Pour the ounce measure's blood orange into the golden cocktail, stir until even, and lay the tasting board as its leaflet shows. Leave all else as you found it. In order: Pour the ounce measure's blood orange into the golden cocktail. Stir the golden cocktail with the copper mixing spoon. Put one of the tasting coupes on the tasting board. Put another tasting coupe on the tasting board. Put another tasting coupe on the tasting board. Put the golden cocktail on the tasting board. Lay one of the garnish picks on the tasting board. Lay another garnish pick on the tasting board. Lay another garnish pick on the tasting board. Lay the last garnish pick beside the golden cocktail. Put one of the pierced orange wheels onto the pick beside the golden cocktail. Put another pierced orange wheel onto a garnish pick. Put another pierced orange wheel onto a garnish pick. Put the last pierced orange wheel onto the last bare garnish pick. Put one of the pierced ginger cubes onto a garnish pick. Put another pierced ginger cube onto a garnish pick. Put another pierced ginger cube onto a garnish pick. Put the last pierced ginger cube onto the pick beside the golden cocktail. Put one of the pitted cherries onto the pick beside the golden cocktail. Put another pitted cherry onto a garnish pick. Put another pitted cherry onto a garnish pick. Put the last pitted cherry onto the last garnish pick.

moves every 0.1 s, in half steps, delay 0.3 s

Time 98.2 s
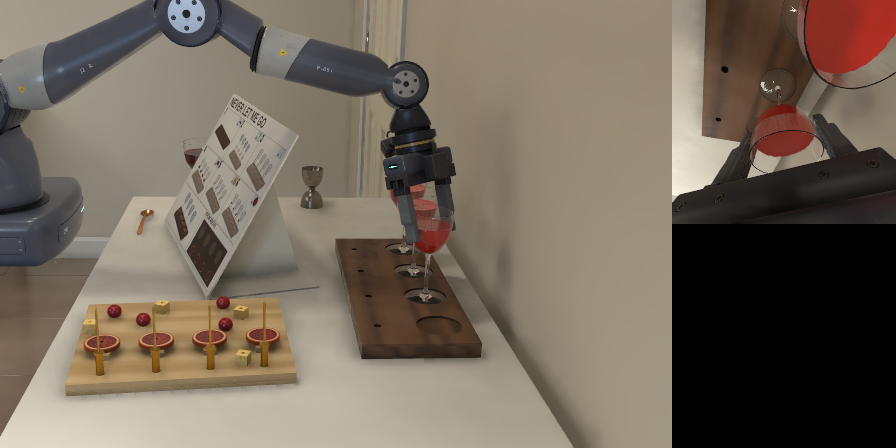C518 R539601550521595477573500569082e446521567

hold
R498498501
hold
hold
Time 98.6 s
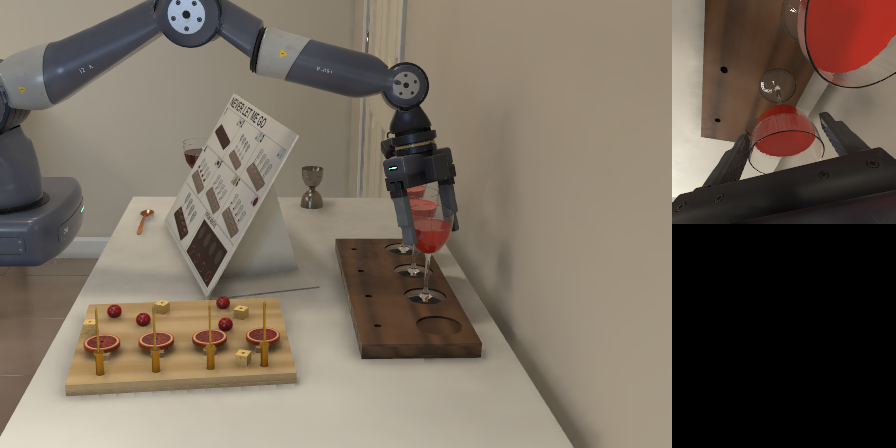C518 R539601549522595478573499569088e446521567

hold
R497486499
R497468499
R496446501
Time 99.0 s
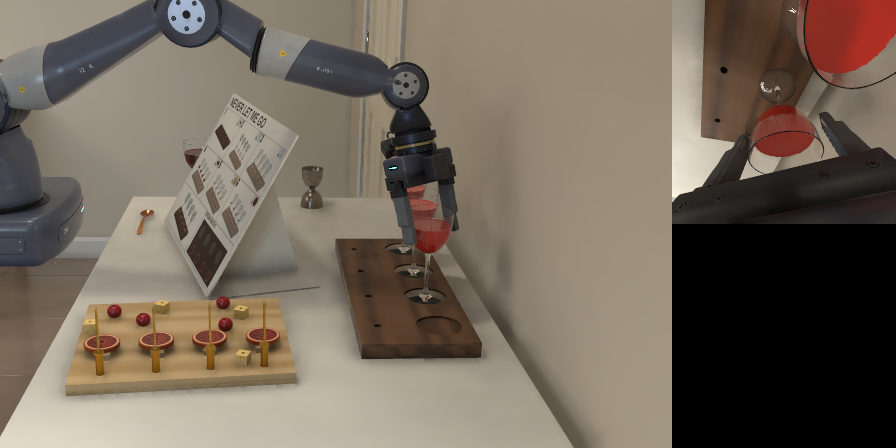C518 R539601549522595478573499569088e446521567

R492428507
R482406520500496500500
R471396531501492502500
R458398547501490502500
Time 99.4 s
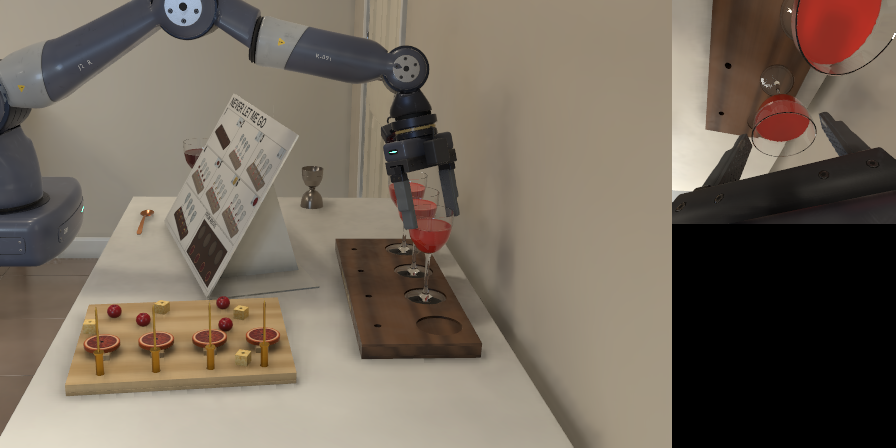C518 R539591550522595478573499569088e444516567

R448410559500486500500
R439422569498484501500
R435430575500482500500
R431438581500480500500
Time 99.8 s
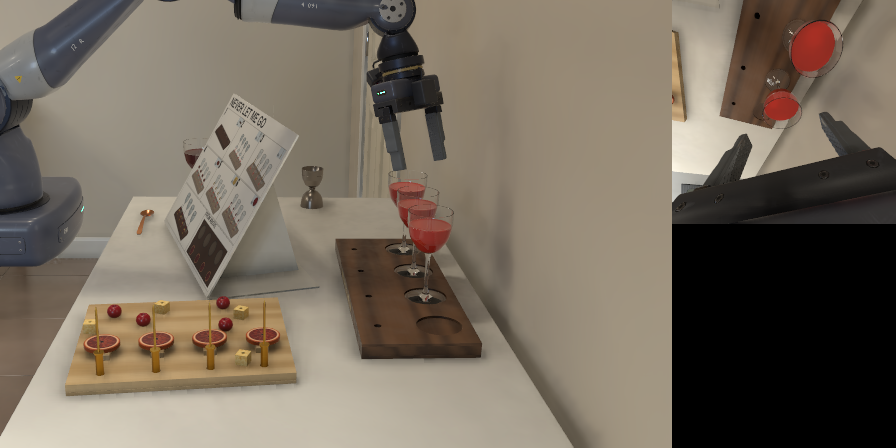C518 R531570560523595480567499574088e434500572

R427448583500478500500
R424456586501478502500
R423462589501478502500
R423468589501478502500
